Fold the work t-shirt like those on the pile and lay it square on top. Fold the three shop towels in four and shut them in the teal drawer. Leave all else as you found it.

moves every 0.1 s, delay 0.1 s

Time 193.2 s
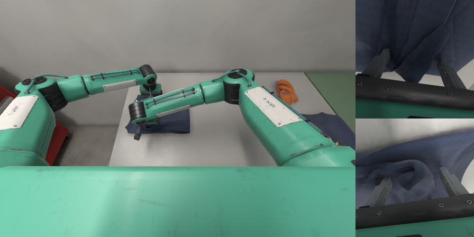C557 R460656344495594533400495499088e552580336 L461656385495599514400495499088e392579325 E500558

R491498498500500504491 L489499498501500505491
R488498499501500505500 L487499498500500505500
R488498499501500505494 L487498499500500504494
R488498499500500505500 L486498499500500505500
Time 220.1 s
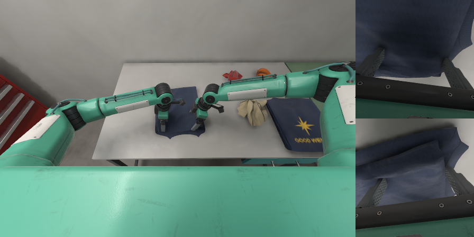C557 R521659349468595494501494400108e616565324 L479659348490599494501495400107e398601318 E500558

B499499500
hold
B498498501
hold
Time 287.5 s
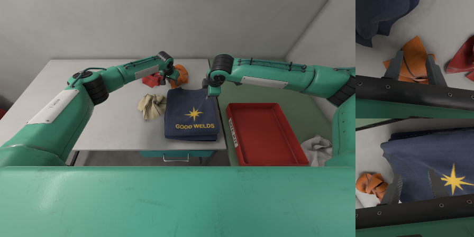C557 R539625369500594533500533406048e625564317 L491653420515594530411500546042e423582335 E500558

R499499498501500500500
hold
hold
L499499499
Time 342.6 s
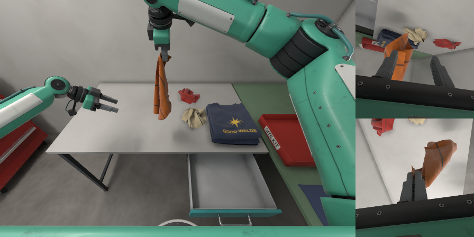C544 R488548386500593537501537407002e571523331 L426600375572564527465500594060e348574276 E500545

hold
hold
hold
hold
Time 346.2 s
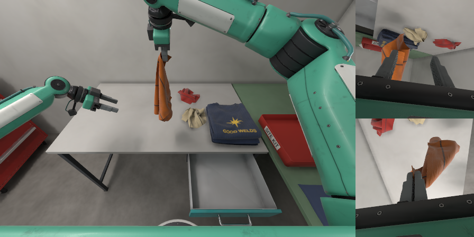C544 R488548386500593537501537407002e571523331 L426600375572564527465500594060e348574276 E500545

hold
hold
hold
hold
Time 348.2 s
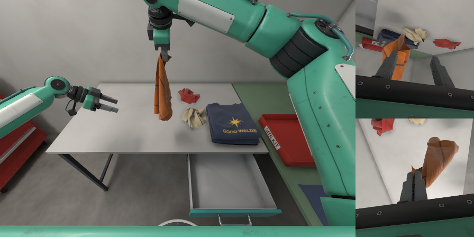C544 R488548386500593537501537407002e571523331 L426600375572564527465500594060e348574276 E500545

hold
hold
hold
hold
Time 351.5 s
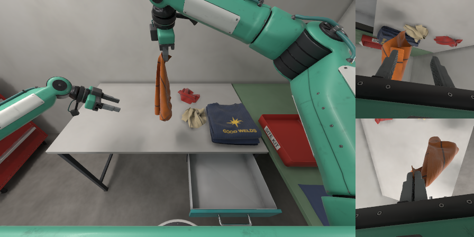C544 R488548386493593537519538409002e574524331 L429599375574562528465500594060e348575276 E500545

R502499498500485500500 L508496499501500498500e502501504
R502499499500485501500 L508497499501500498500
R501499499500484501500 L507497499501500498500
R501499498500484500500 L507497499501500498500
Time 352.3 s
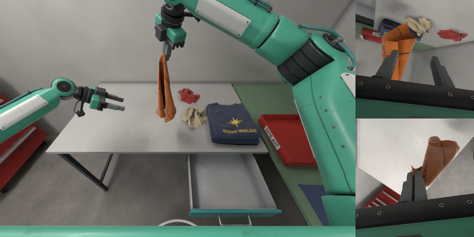C544 R488548386477593529558537427002e579529332 L435597375577556529465500594060e349575277 E500545

R501499498500484500500 L508498499501500498500
R501499498501484500500e501504501 L508497499501500498500
R501498498501484500500 L508496499501500498500
R501498499500484500500 L508496499501500498500
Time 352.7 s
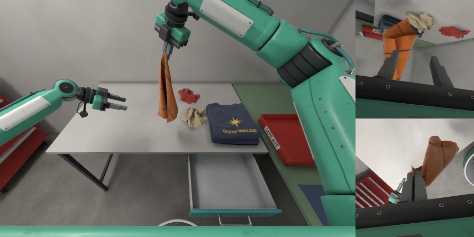C544 R488548385471593523574537444002e581532332 L438597375579554530465500594057e349577278 E500545

R501499499500484500500 L508497499501500498500
R501500499500484500500 L507498499501500498500
R501500498500484500500 L507497499501500498500
R501499498500483501500 L508497499501500498500
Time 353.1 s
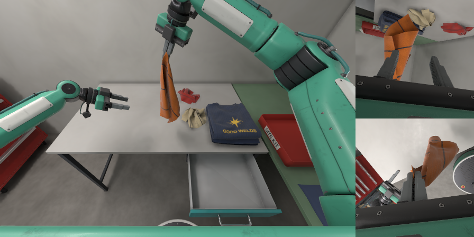C544 R488548386466593515585537463002e580534333 L441596376581551530465500594057e350577278 E500545

R501498498500484501500 L508497499501500498500
R502499499500484500500 L508497499501500498500
R502499499500484500500e493500501 L507497499501500498500
R501499499500484500500 L507497499501500498500
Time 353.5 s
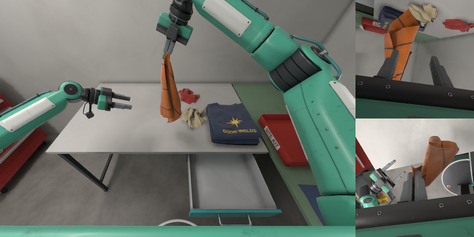C544 R488548386463593506591538485002e578536333 L444595376582548531465500594057e350579279 E500545

R501499498501484500500 L508497499501500498500
R501499498501484500500 L508497499501500498500
R502499499500485500500 L508497499501500498500
R502499499500486500500 L508497499501500498500
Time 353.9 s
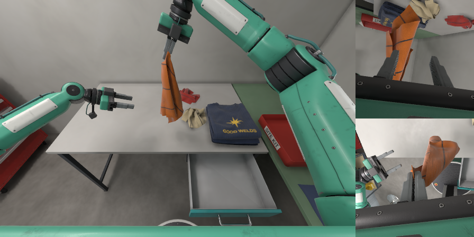C544 R488548386462593498592538507002e575536334 L446595376584545532465500594057e351580280 E500545

R501499498500487500500 L508497499
R501499498500488500500 L507497499500500498500
R501499498500490500500 L506497499501500498500
R501499498500492500500 L505498499
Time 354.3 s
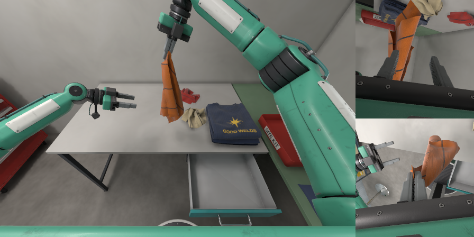C544 R488548385463593490590538524002e572537334 L449594376585542532465500594057e352581281 E500545

R501499498501493500500 L505498499501500499500
R501499499501494500500 L504498499
R502499499500496500500
hold
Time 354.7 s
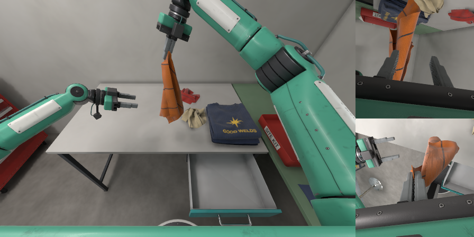C544 R488548386465593487587538532002e569536334 L451594376585541532465499594057e352582281 E500545

hold
hold
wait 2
R502499498
hold
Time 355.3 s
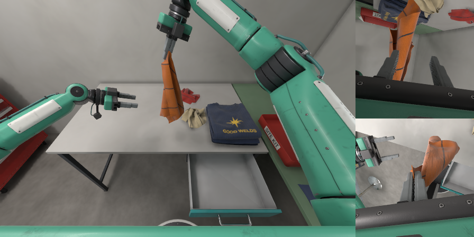C544 R488548385465593487587538533002e569536334 L451594376585541532465499594057e352582281 E500545

hold
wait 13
L505501502500501499496
L509503505500501498492e507504510
L513504509501501498500
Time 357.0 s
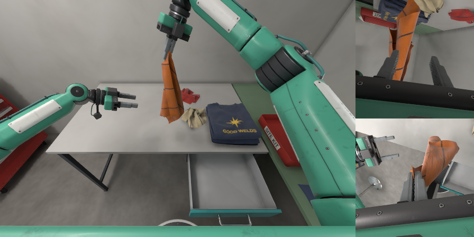C544 R488548385465593487587538533002e569537335 L451594377586540532465500594057e353582282 E500545

L514504511501502498495
L516505511501502497500
L517504510501502497495
L518503508501502497500
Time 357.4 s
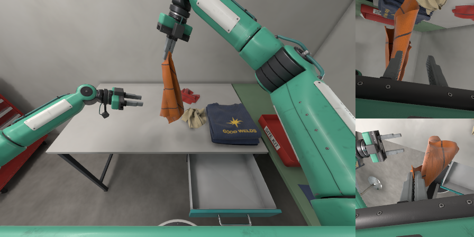C544 R488549385465593487587538533002e569537334 L457596381588537530468500595044e357586287 E500545

L519501508501502497497
L520500508501502497500
L520499507501501497500
L520499506
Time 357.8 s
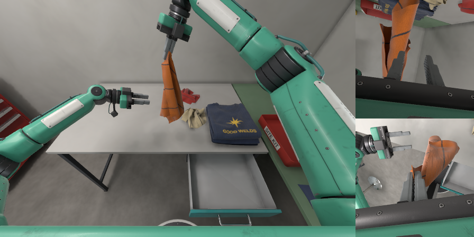C544 R488548385465593487587538533002e569537334 L464598385591532527471500596036e363591293 E500545

L519499505500500500500e512500515
L518498503
L514498501
L508499500
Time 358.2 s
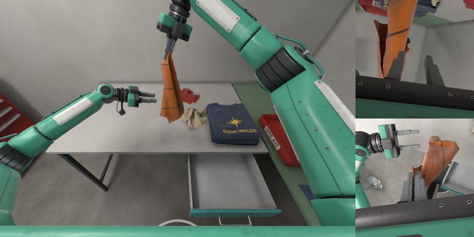C544 R488548385465593487587538533002e569536334 L472597388591531527472500596036e368591298 E500545

hold
hold
hold
hold
L504499499
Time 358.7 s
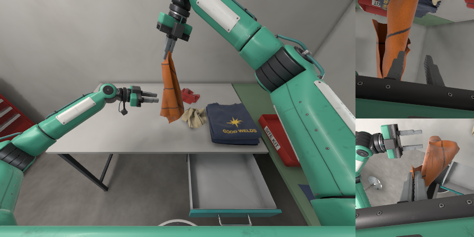C544 R488548385465593487587538533002e569536334 L474597388591531527472500596036e369591299 E500545

L507499500
L509499501
L509499502
L510499502
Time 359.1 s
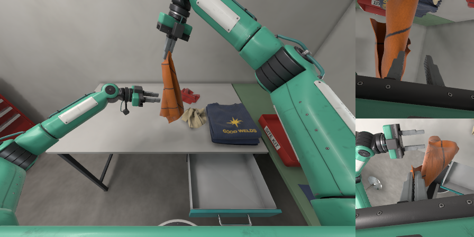C544 R488548385465593487587538533002e569536334 L476597389591531527472500596036e370592300 E500545

L510499502
L510499502
L510499502
L510499501
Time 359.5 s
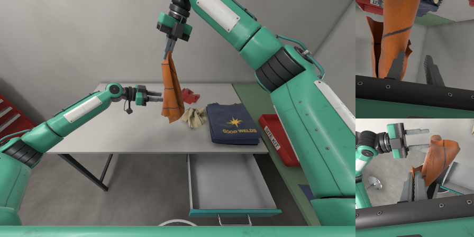C544 R488548385465593487587538533002e569536334 L480597391591531527472500596036e372592303 E500545

L510498501
L509498501
L508499501
L505499500
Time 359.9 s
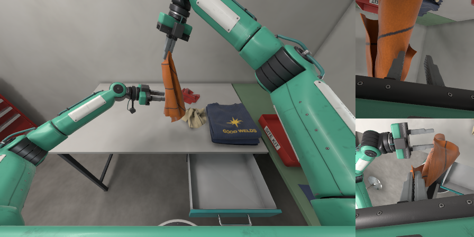C544 R488548385465593487587538533002e569536334 L484597392591531527472500596036e375592305 E500545

hold
hold
hold
hold
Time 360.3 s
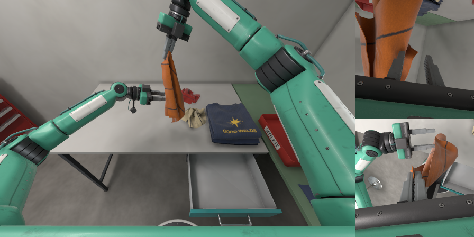C544 R488548385465593487587538533002e569536334 L484597392591531527472500596036e375592305 E500545

hold
hold
hold
hold
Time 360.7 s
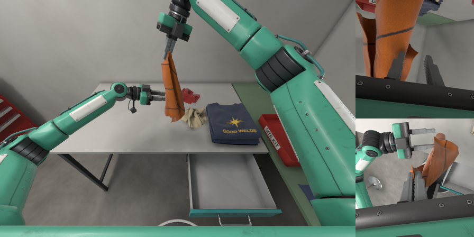C544 R488548385465593487587538533002e569536334 L484597392591531527472500596036e375592305 E500545

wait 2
L501499499500500500492
L502499499500500500484
L503499499
L504499499500500500496
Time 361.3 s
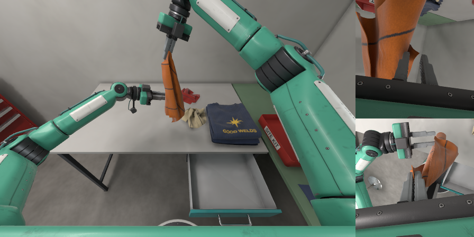C544 R488548385465593487587538533002e569536334 L485597392591531527472500596020e376592306 E500545

L504499500
L504499500e504498504
L504499500
L504498500
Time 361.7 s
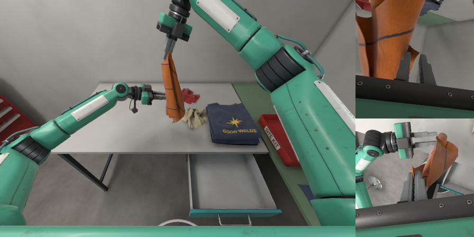C544 R488548385465593487587538533002e569537334 L486598392591531527472500596016e376592306 E500545

L504499499
L503499499
hold
hold
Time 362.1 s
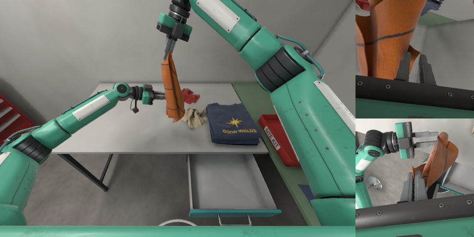C544 R488548385465593487587538533002e569537334 L487598393591531527472500596016e377592307 E500545

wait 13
L502499498500500500496
L503499497500500500492
L503499496
L503498496500500500494
L502499497
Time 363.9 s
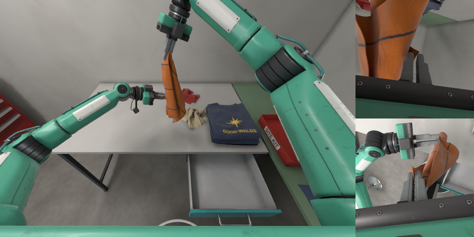C544 R488548385465593487587538533002e569537334 L487598392591531527472501596006e377592307 E500545

L502499498
hold
hold
hold
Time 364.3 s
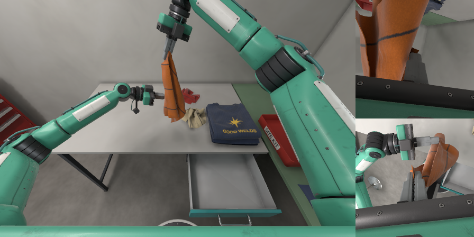C544 R488548385465593487587538533002e569537334 L488598391591531527472501596000e377592307 E500545

hold
hold
hold
hold
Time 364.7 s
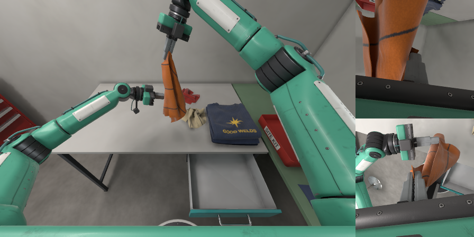C544 R488548385465593487587538533002e569537334 L488598391591531527472501596000e377592307 E500545

hold
hold
L501499498
hold
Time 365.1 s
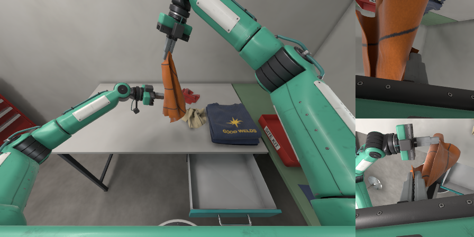C544 R488548385465593487587538533002e569537334 L488598391591531527472501596000e377592307 E500545

hold
hold
hold
L497499498501502501500
L493499497501504501510
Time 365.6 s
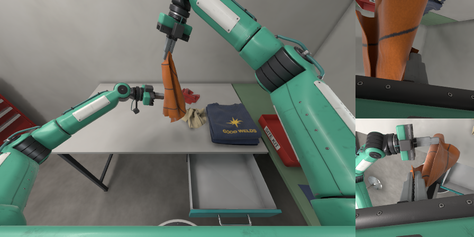C544 R488548385465593487587538533002e569537334 L488598391591531527472501596000e377592307 E500545

L489498496500507500507
L487499495500508500500
L487499496501508500500
L488499496500508500507
